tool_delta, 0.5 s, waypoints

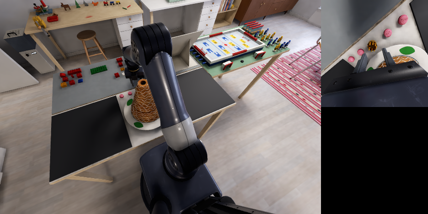R -153 606 572, 1 100 -1, 100 -1 5, 47. Base. Camera 694, 0 84 54, 100 0 0

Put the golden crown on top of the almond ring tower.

R506497514501501504500 B500500500
